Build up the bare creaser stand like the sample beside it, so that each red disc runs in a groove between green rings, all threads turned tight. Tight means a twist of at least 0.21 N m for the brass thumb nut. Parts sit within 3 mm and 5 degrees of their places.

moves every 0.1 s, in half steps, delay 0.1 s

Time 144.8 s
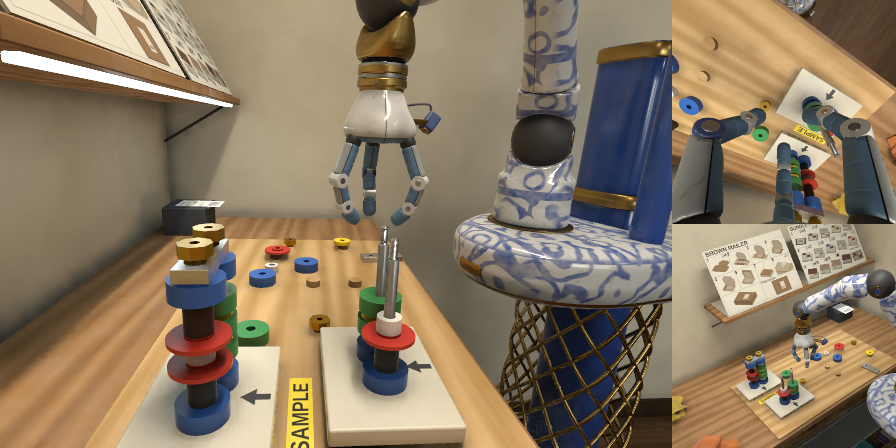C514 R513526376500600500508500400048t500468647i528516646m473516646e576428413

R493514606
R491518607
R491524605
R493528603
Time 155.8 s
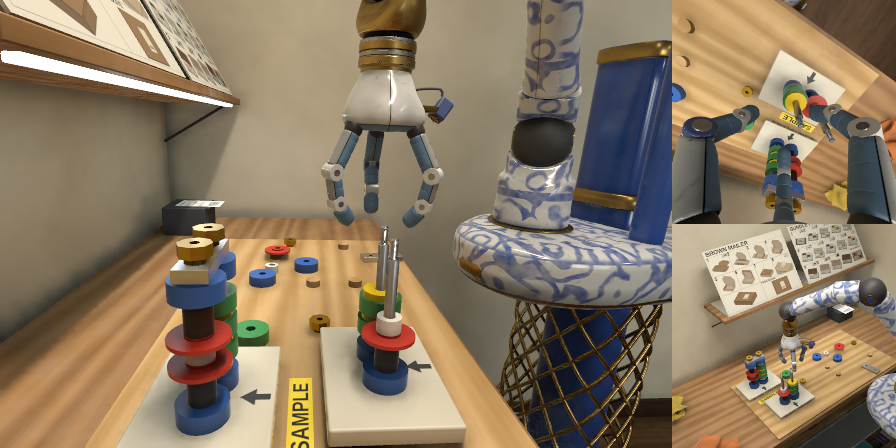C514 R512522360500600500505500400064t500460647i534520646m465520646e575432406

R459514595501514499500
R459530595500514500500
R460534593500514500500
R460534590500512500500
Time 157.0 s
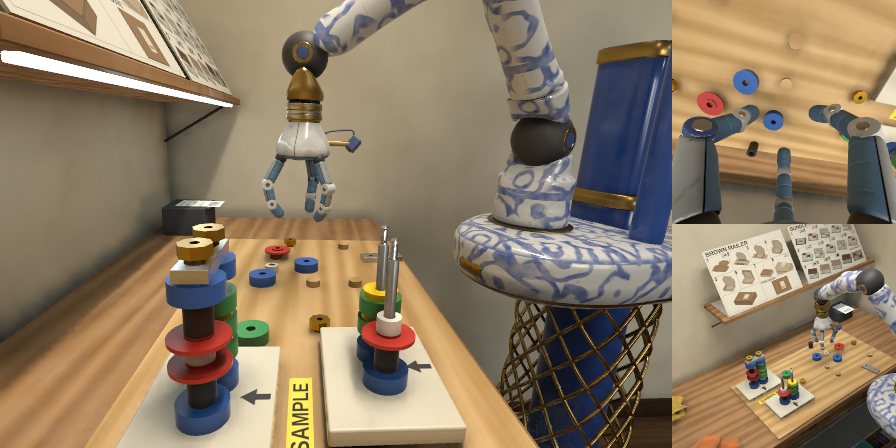C514 R486537419500600499476499403064t500460647i535520646m465520646e557434420

R459528595500514500500
R461532592500514500500
R461538589501512501500
R466548579501512501500e449542522
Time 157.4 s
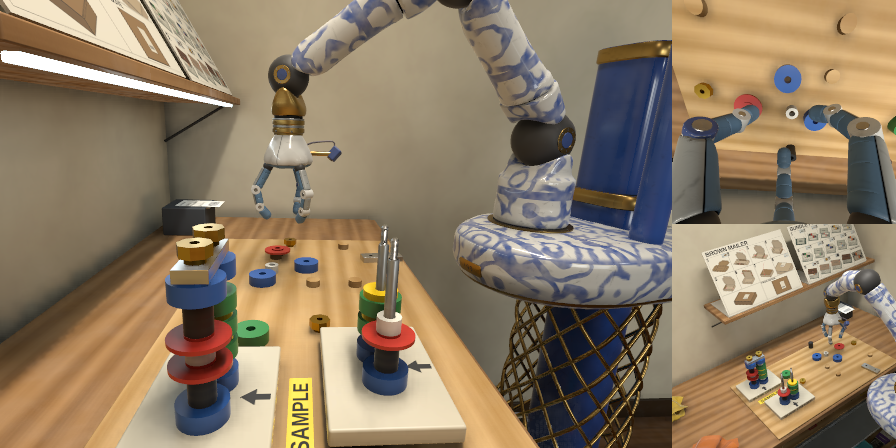C514 R477543439500600499466500406064t500460647i535520646m465520646e546440426

R470554566501512501500
R481550541501508501500
R491540520
R499524504
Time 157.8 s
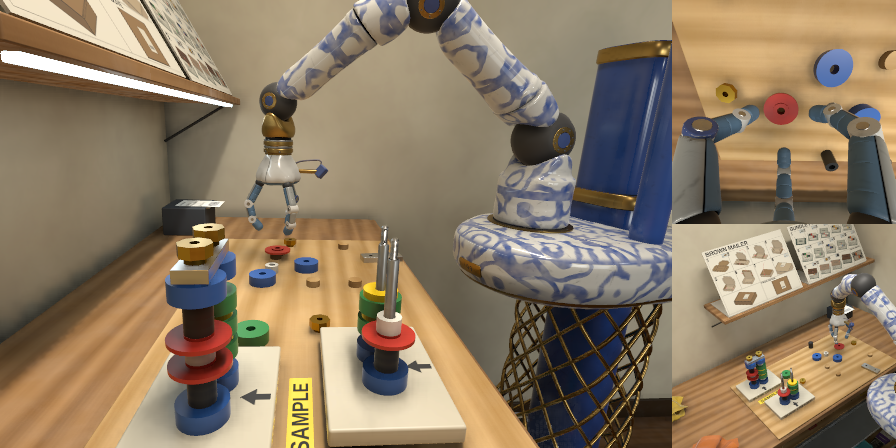C514 R471554453500600500458500409064t500460647i535520646m465520646e536449431

R500514500
hold
hold
hold
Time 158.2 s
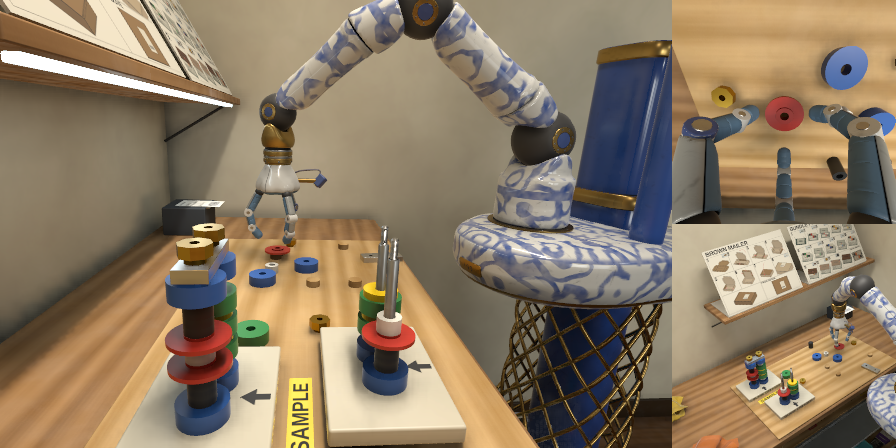C514 R470557454500600500458500409064t500460647i535520646m465520646e535450431

hold
hold
R500518500
R499536501t500502500i498499500m502499500
R499542501t500503500i497498500m503498500
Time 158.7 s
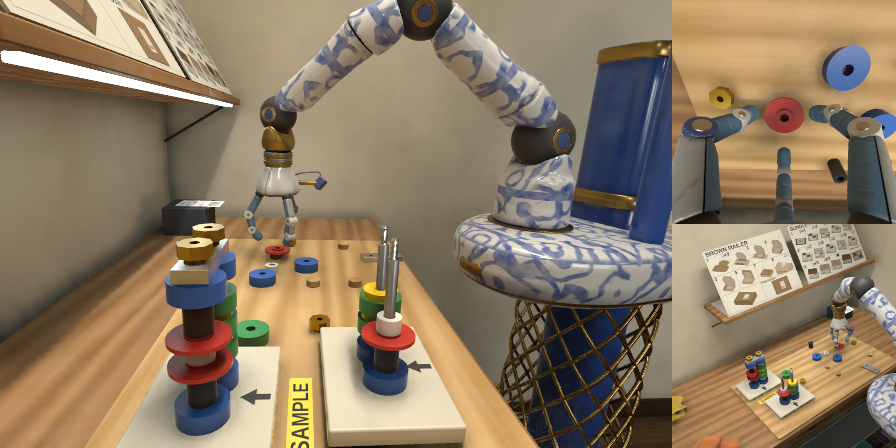C514 R470560454500600500458500409064t500460647i534520646m465520646e534451431

R500536500t500506499i493495499m507496499
R500520500t500501500i500499500m501500500
hold
R500500500m498501501
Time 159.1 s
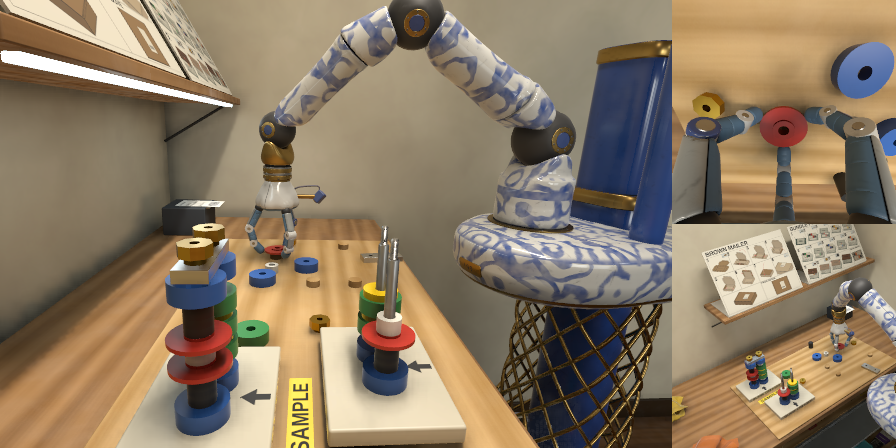C514 R470566454500600500458500409056t500464646i531518646m469518646e532455432

Rt500502501i498499501m501499501
Rt500505500i496498500m503498500
Rt500505500i496498500m504497500
Rt500506500i496498500m504497500
Rt500503499i497498499m503498499
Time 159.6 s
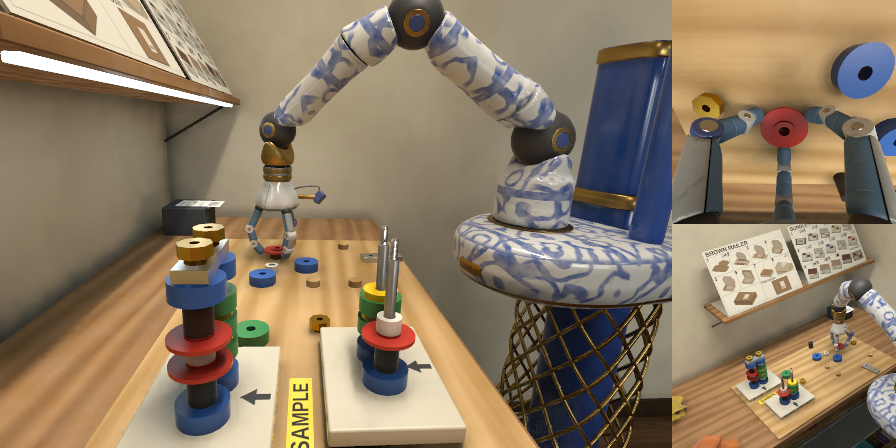C514 R470566454500600500458500409053t500466647i530517647m469518647e532455432

Rt500506498i493496498m507496498
Rt500509497i488493496m512493496
hold
hold
hold
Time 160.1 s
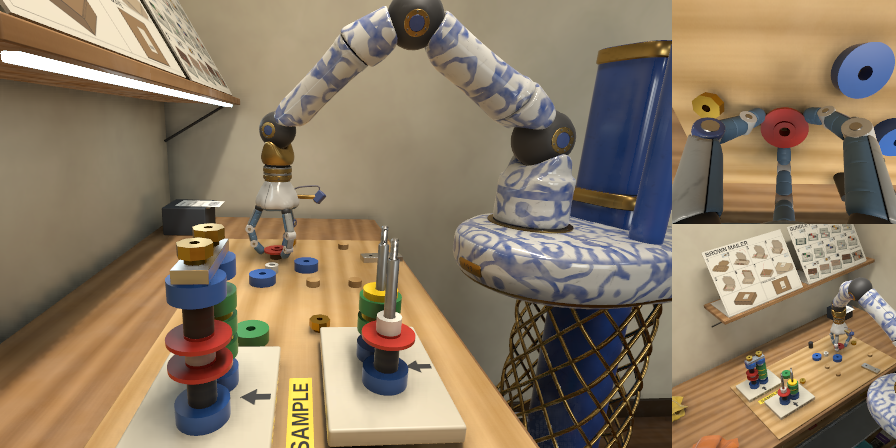C514 R470566454500600500458500409051t500467647i529517646m470517647e532455432

R500478500
R503458497500502500500
R510442479500504500500
R516434456500508500500
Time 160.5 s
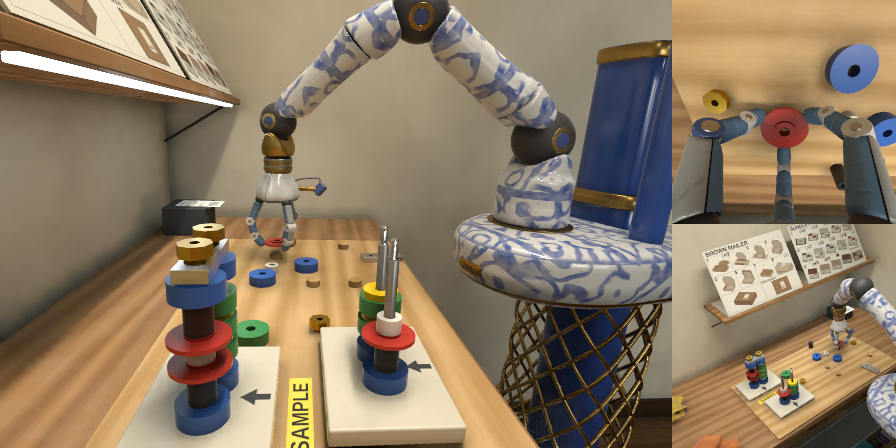C514 R471560453500600500457500410051t500467647i529517646m470517647e533452432

R527438431500510500500e547460459
R536446417500512500500e551462452
R540454404499514499500e554466452
R540460404499512499500
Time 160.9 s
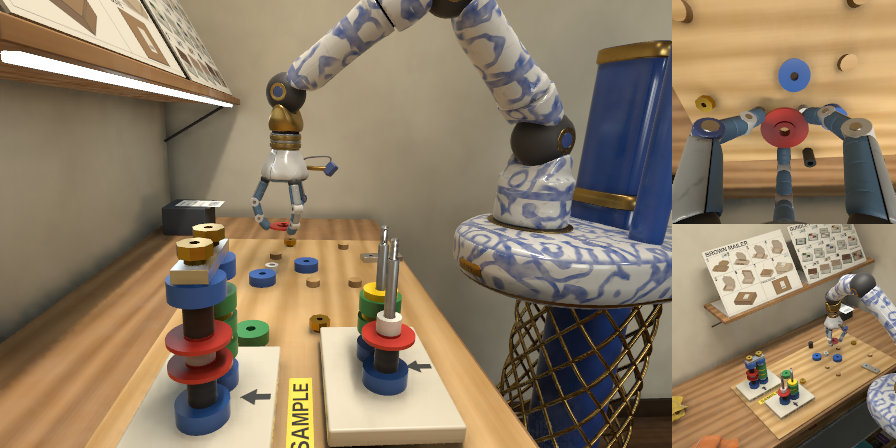C514 R477548438499600500450500413051t500467647i529517646m470517646e543443424

R539462403499512499500
R540462401500514500500
R540462401501514499500
R540462401500512497500
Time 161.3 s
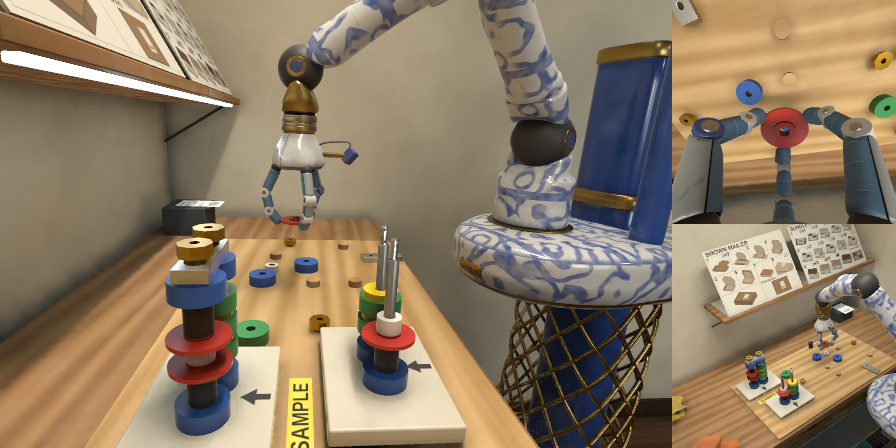C514 R485540417499600500442500418051t500467647i529517646m470517646e555437416

R540460404499512499500
R539458405499514499500m512494496
R539456405499514499500e543492475
R539454405500512500500e541494473
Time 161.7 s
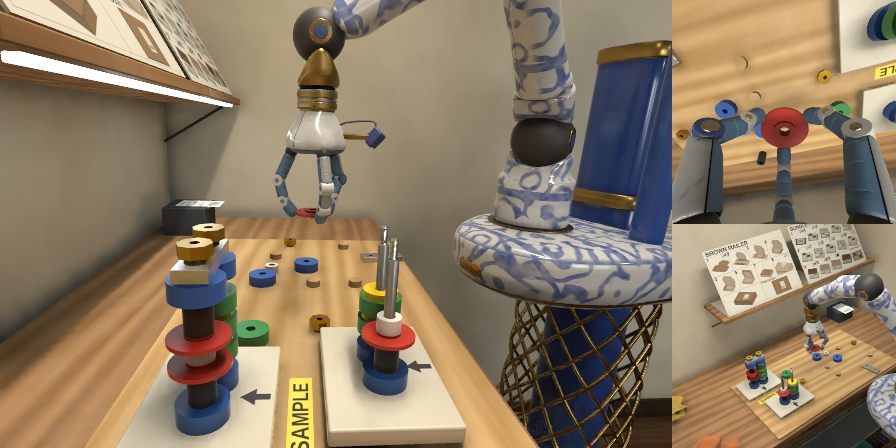C514 R494531397500600500434500425051t500467647i529517646m470517646e565434411

R539456405500512500500
R539458405499512499500
R539464403499514499500
R540470401499514499500
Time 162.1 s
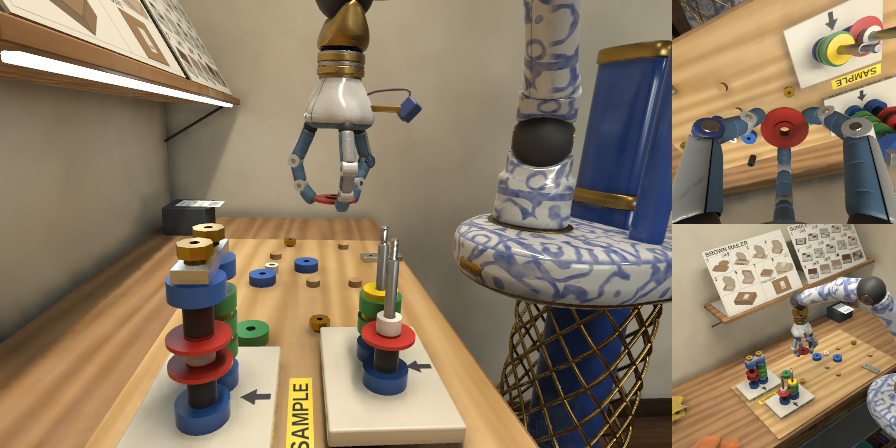C514 R502522376500600500428500431051t500467647i529517646m470517646e573433406

R541476400500512500500
R541480397499512501500
R540488401497512500500e517524458
R539496408499512499500
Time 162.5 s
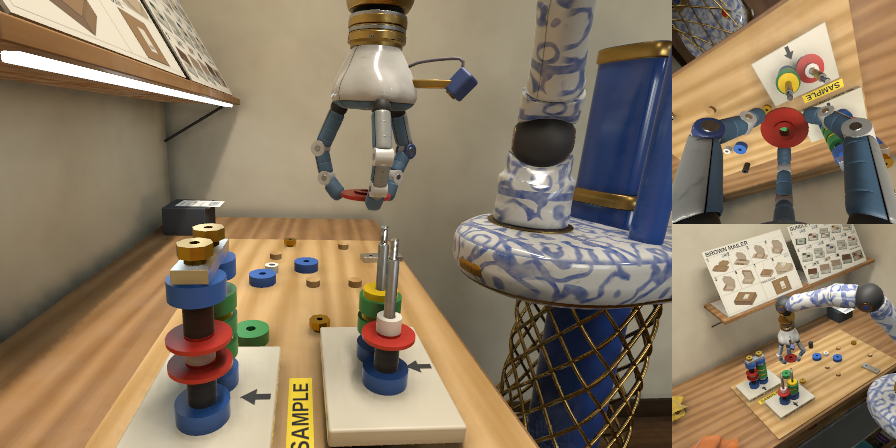C514 R511517354500600500421500439051t500467647i529517646m470517646e577435399

R529506429500508500500
R519514453500504500500
R509514477
R501510493
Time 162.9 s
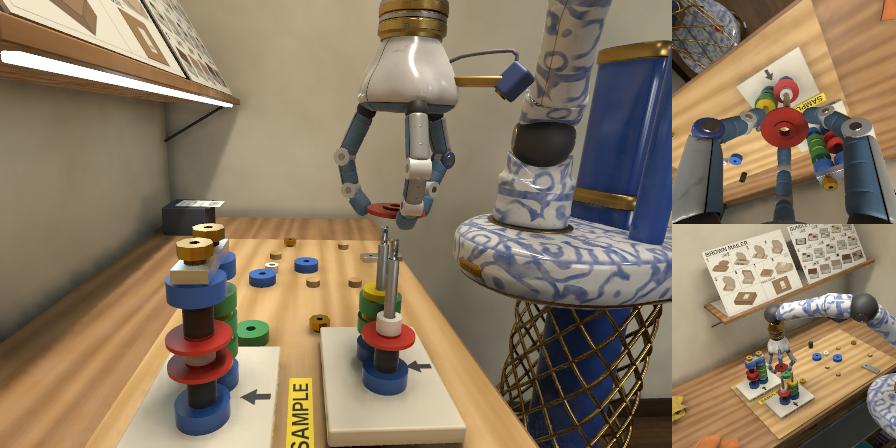C514 R517518341500600501418501443051t500467647i529517646m470517646e579441391

R500504500497500500500
Ri488495496
hold
hold
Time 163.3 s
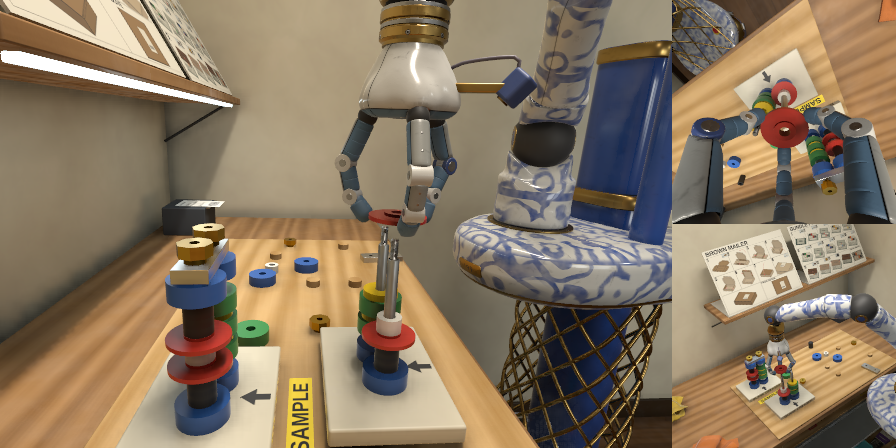C514 R517519341500600500418500443051t500467647i529517646m470517646e579441391

R499514501
R500528500
R500536500
R501538501
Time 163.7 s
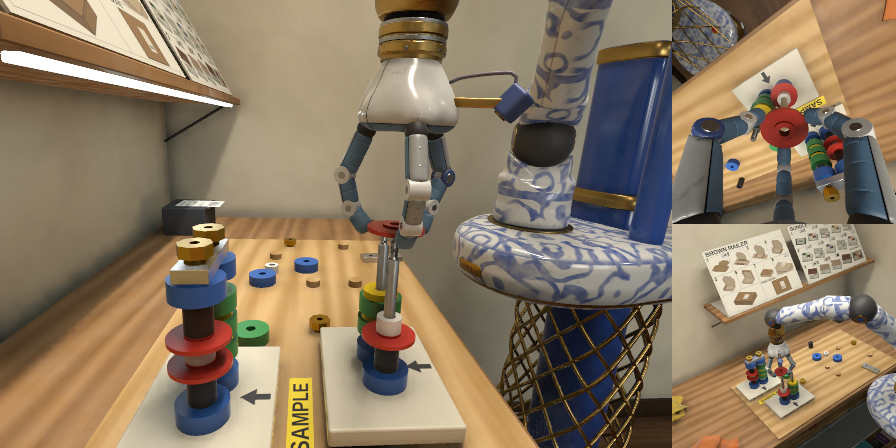C514 R517523340500600500418500443051t500467647i529517646m470517646e579442390

R501542501
R500546500
R499558501
R499570501
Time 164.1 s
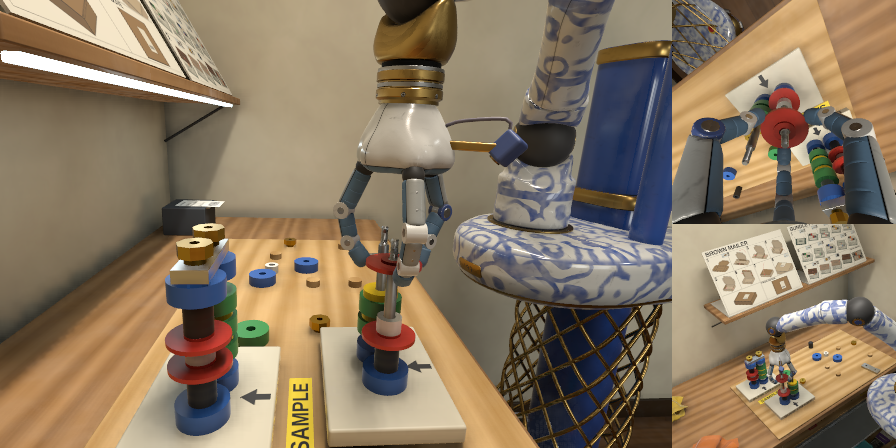C514 R517533341500600500418500443051t500468647i528517646m470517646e578444388

R500560500i490494497m513495497
R500540500
R501518501
hold
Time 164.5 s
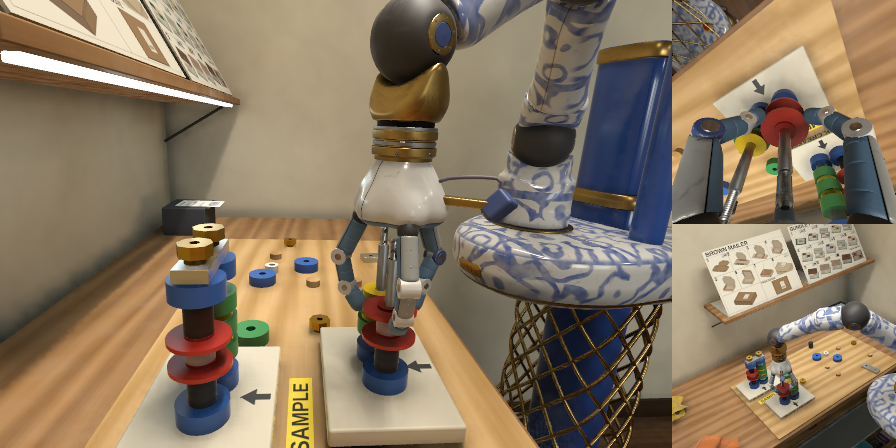C514 R517544341500600500418500443051t500468647i529517646m471518647e576448385

hold
Rt500506498i492496497m509495497
Rt500502499i497499499m503498499
R500498500t500499500i501500500m499500500
Rt500499500i501500500m499501500
Rt500498500i501501500m499501500
Rt500498500i502501500m498501500
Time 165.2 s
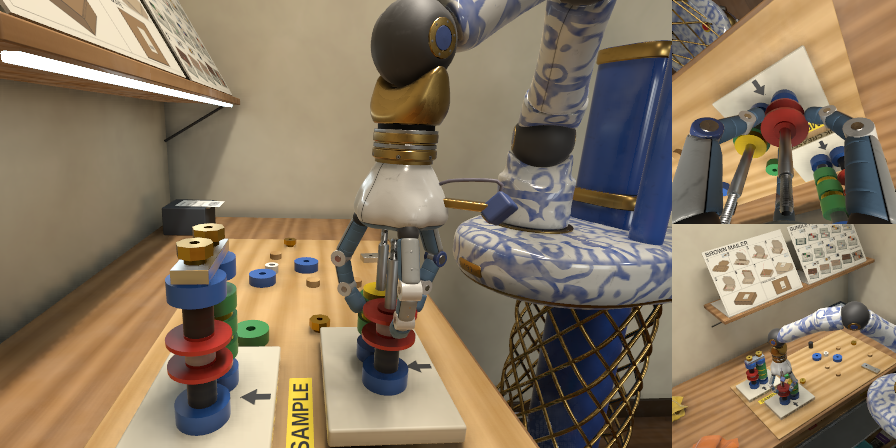C514 R517544341500600500418500443054t500466647i531518646m469519647e576448385

Rt500497500i502502500m498502500
Rt500497500i501501500m499501500
Rm499500500
Rm500499500
hold
Rm500499500
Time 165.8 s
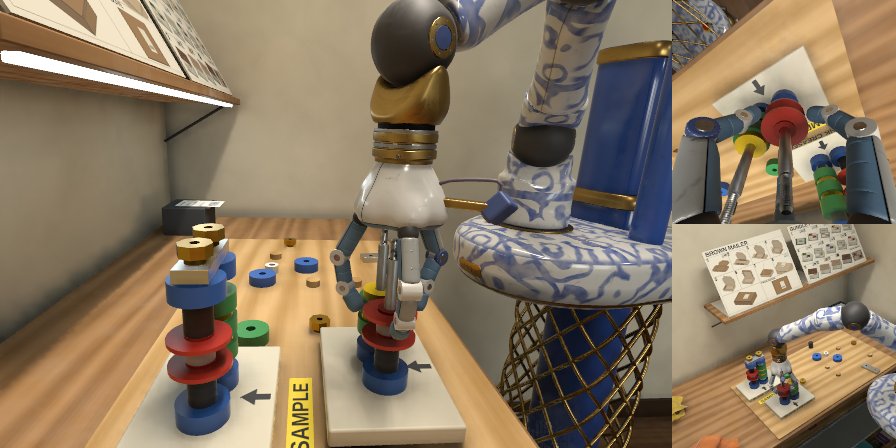C514 R517544341500600500418500443060t500462647i532519646m467520647e576448385

hold
R500496500t500498500i502501500m498500500
R500480500m498501500
R500460500t500501500i499499500m501499500e511490506
R500432500t500505499i494496499m506496499
R497412503t500502500i499499500m502499500
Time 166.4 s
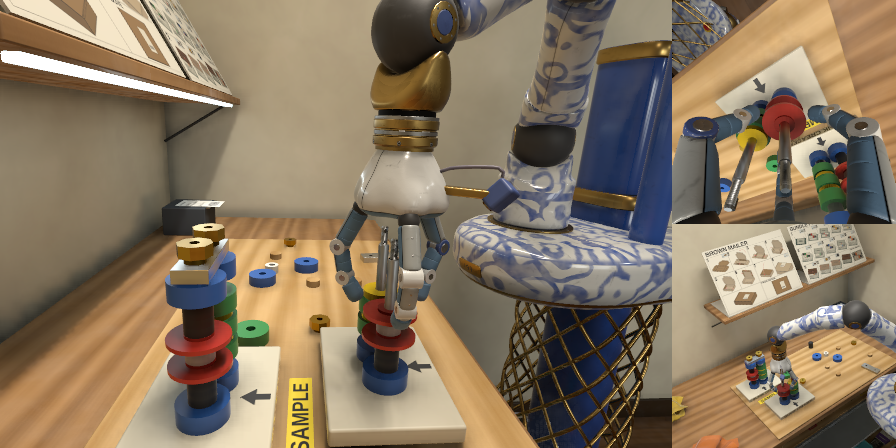C514 R517540341500600500418500443062t500461647i534520646m466520647e577446386

R483410511500490500500t500503499i497498499m504498499
R467426521501478499500t500499500i502501500m498501500
R440456537501466499500
R422486549500456500500i502501501
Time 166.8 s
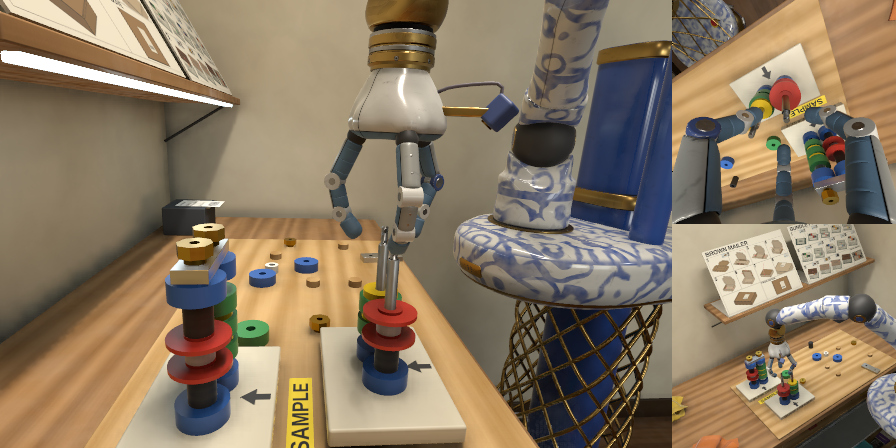C514 R514522343500600500423500437054t500464646i530517646m470517646e577442391

R416522552500452500500
R418548551501450501500
R422566546501450501500
R431574544500450500500e445538501
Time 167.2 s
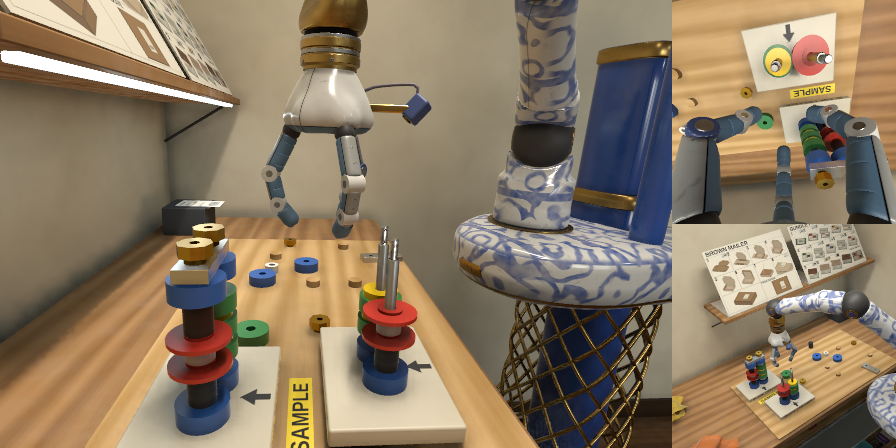C514 R497525353500600500448500414058t500463646i532518647m468518646e564445394

R433578544500448500500
R436578541500450500500
R442578538499452501500
R450576535499456501500
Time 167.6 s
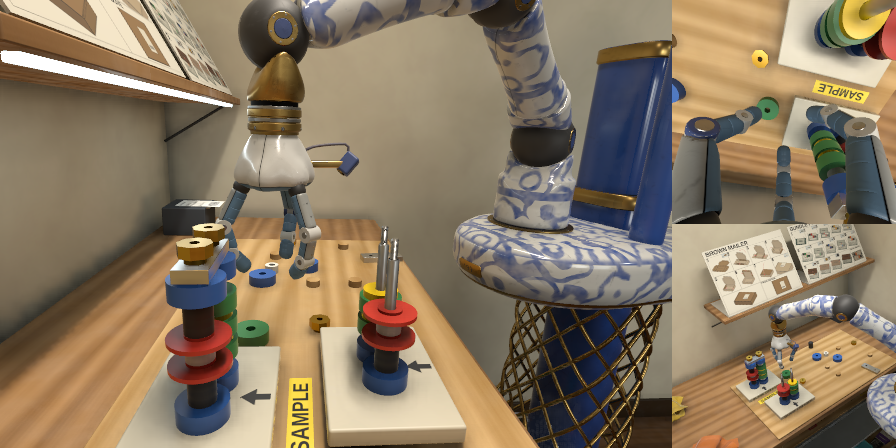C514 R482542362501600500483501401058t500463646i532518647m468518646e551454395

R467564524500468503500
R486548511500482503500
R497528503
R500514500500498500500
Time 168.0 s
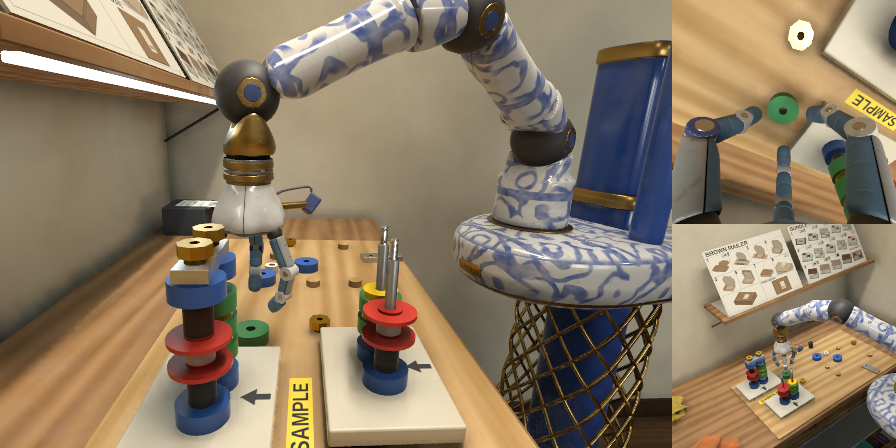C514 R474555367500600500507500400058t500463646i532518647m468518646e544462397

hold
R500500500
hold
hold
R501510501
